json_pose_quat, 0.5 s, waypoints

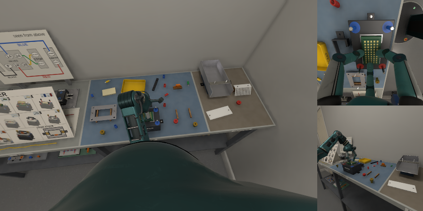R 463 13 971, 1 0 -100, -84 55 0, 35, tips 0 -26 153, 22 13 153, -22 13 153. Base. Camera 99 -11 1647, 51 -8 -86, -16 -99 0
{"arm": {"position": [0.463, 0.013, 0.971], "rotation": [0.004, -0.476, 0.880, 0.000], "gripper": 0.035, "thumb": [0.000, -0.026, 0.153], "index": [0.022, 0.013, 0.153], "middle": [-0.022, 0.013, 0.153]}, "base": [0.000, 0.000, 0.000]}

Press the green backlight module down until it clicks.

{"arm": {"position": [0.464, 0.037, 0.971], "gripper": 0.064, "thumb": [0.000, -0.042, 0.152], "index": [0.036, 0.021, 0.153], "middle": [-0.036, 0.021, 0.152]}}
